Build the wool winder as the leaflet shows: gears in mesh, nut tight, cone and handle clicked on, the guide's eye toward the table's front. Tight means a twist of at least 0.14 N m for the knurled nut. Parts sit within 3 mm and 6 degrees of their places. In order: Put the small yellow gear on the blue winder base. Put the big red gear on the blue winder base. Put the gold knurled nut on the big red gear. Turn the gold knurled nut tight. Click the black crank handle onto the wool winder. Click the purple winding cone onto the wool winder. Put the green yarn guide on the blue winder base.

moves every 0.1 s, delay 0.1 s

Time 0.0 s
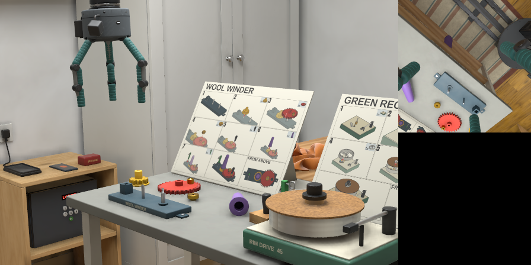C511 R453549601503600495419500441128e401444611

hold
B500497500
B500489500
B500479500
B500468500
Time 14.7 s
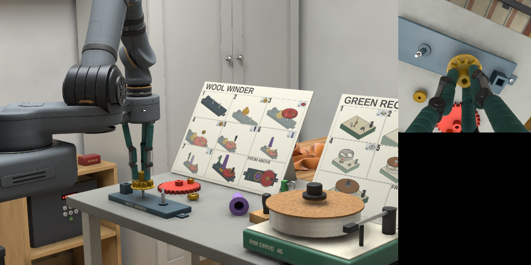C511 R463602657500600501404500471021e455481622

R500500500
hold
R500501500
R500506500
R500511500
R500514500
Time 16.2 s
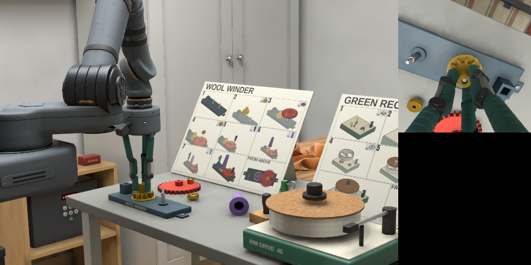C511 R463609657500600501404500471021e456484627

hold
hold
hold
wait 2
R500490500
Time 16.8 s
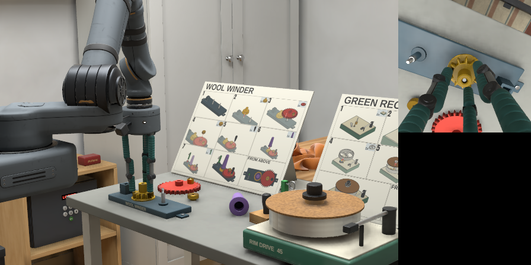C511 R463609657500600501404500471038e456484627

R502480502500499500503
R508480512500495500500
R516486524500489500500
R522496535499485500500
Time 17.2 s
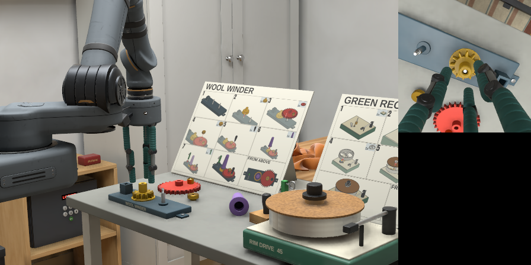C511 R464603658500600501405500468041e456481624

R526503539499484500500
R526506540500483500500
R527506539501482499500
R526505539501483499500
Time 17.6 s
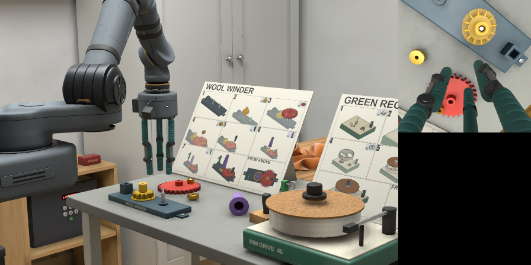C511 R474603674499600499415499447041e461488634

R524506537501484499500
R518509528501488499500
R511511516501493499500
R505507506
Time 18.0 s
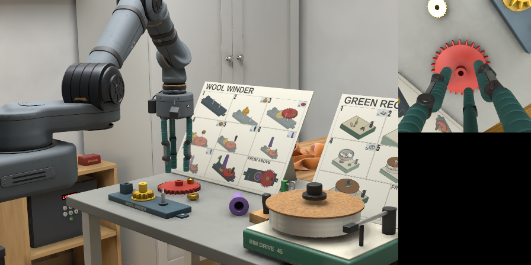C511 R484606690499600499430499428041e466498647

hold
R500500500501500499500
hold
hold
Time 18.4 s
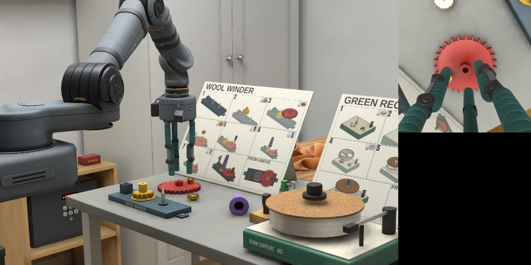C511 R485607691500600500431500427041e467499647

R500509500
R499518500
R499519500
R500514500500500501500
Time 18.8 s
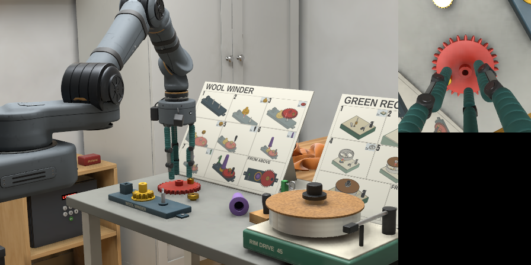C511 R485611691500600500431500427041e467501648

R500507500
R500502500
hold
R500500500500500500474
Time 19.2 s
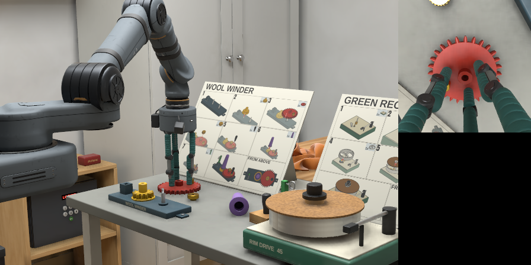C511 R485615691499600500432500427041e468503649

R500500500
hold
hold
hold
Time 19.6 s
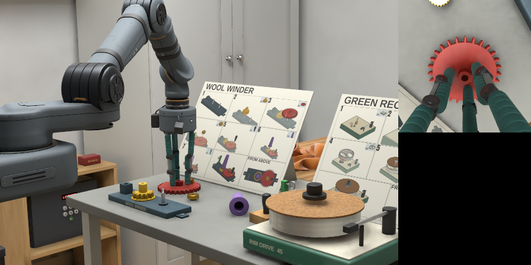C511 R485615691499600500432500427024e468503649

hold
hold
R500500500500500500493
R500500500500500500504
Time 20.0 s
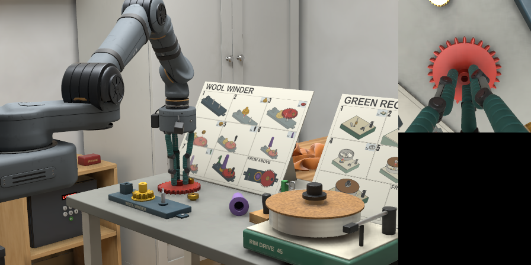C511 R485615691499600500431500427021e468503649

hold
hold
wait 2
R500487499500501500500
R499476496500503500500
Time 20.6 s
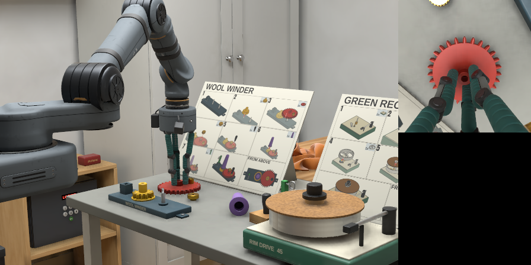C511 R485615691499600500431500427020e468503649

R498474488500509500500
R496480480500516500500
R496486476499519500500
R495490475499519500500
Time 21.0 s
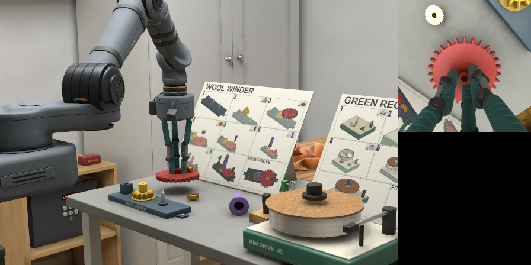C511 R484605685500600501420501440020e466495643

R495491475499519500500
R495491475499519501500
R495491475500519501500
R495491475500519501500
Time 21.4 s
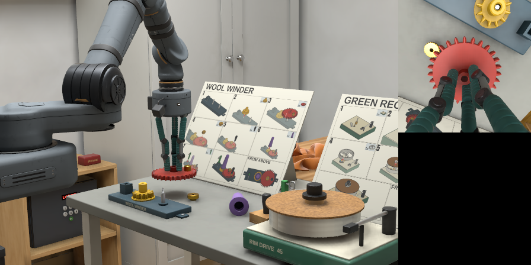C511 R482600673500600501405500469020e465487632

R495491475499519500500
R495491475499519500500
R495491476499519501500
R496491475499520501500
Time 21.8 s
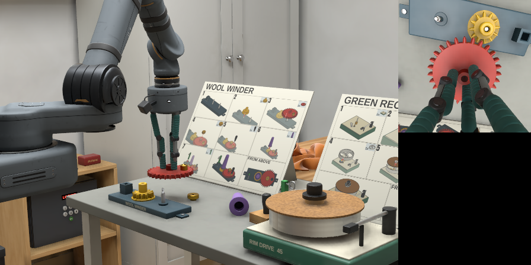C511 R480597662500600501400500497020e463481623

R496491475499520501500
R495491475499519500500e496492476
R495491476500519500500e495492476
R495492475500519500500
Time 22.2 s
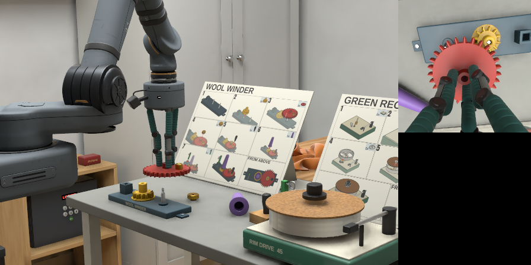C511 R478593653500600500403500523020e462478616

R495496476500519501500
R496501478499518501500
R497512485499512500500
R498519493499505500500
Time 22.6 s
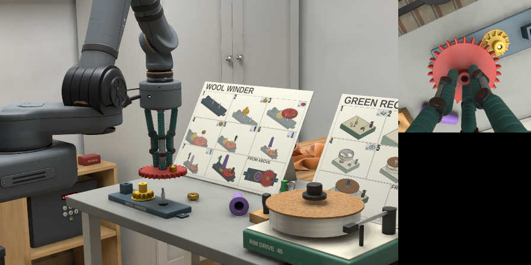C511 R476593643500600501412500548020e460474607

R500515498
hold
hold
hold
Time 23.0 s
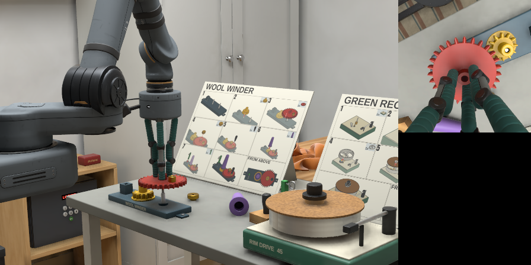C511 R476598642500600500413500550020e461476610

R499501501500501500500
R499504501500502500500
R499505500
R500504500
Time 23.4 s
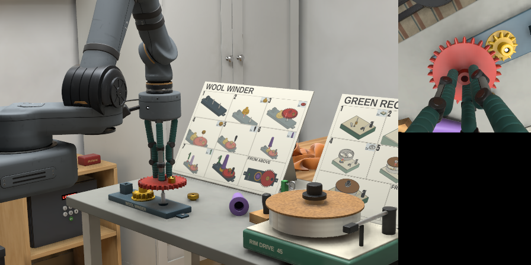C511 R476599642500600500414500552020e462477611

R500504500
R500506500
R500509499
R500510500
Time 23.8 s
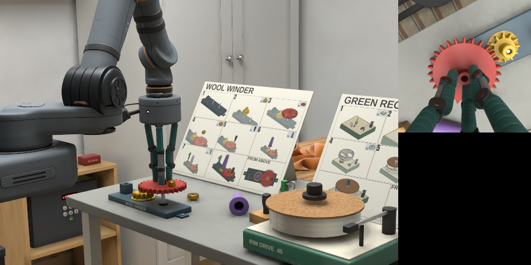C511 R476601642500600500414500552020e462478612

R500511500
R500511500
R499512500
R500511500
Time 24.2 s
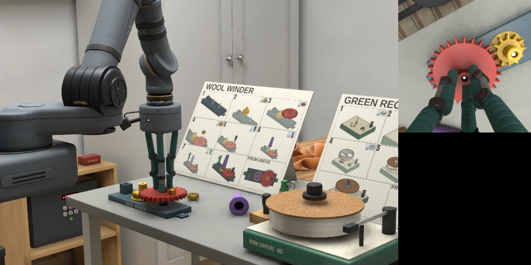C511 R476606642500600500414500552020e464480616

R500508500
R500505500
hold
hold
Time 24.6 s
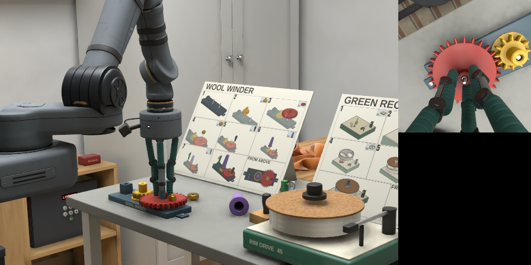C511 R476610642500600500414500552020e465483618

hold
R500499500500500500515
hold
hold
hold
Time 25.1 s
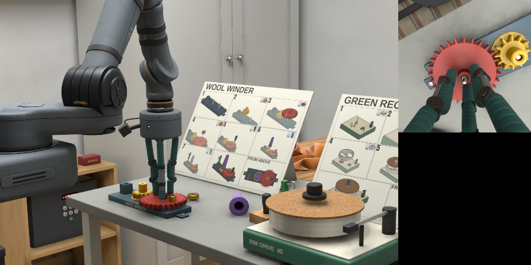C511 R476609642500600500414500552032e465482618

hold
hold
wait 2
R500489500
R501479502500499500508
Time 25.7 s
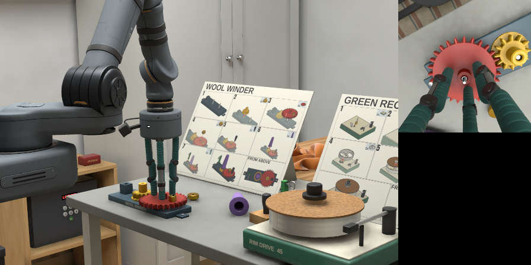C511 R476609642500600500414500552036e465482618

R506479508500495500500
R513487515500490500500
R519497521500486500500
R522505524500483500500
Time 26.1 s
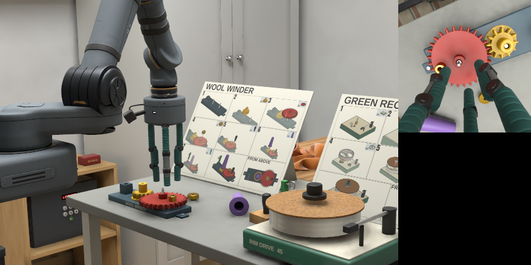C511 R481602648500600501408500540044e465480616

R522508525500482500500
R522508525500483500500
R522507525500483499500
R521508523501484499500
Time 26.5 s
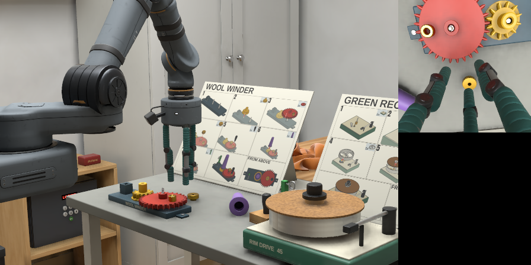C511 R489605657499600500402499518044e470485623

R515510517501488499500
R509511510501493499500
R504508504
hold
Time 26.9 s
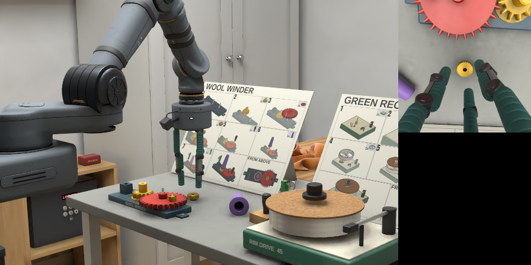C511 R495609664500600500400500502044e474491629

R500500500500500500500
hold
hold
R499510500
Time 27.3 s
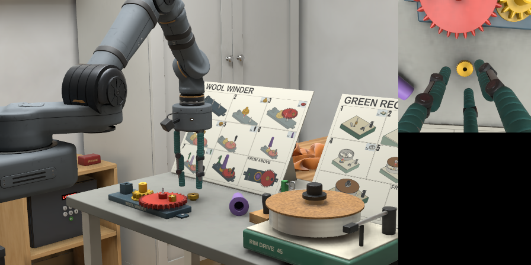C511 R495609664500600500400500502044e474492630

R499519500
R499520500
R500515500
R499508499
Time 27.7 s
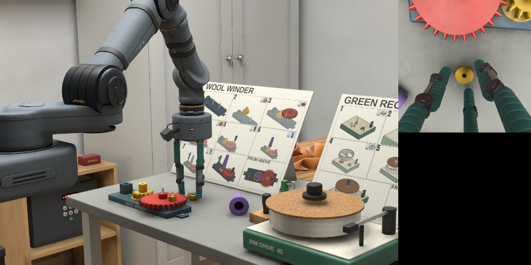C511 R494616664499600500400499502044e476495632

hold
R500500500
R501500501500500500481
R500500500
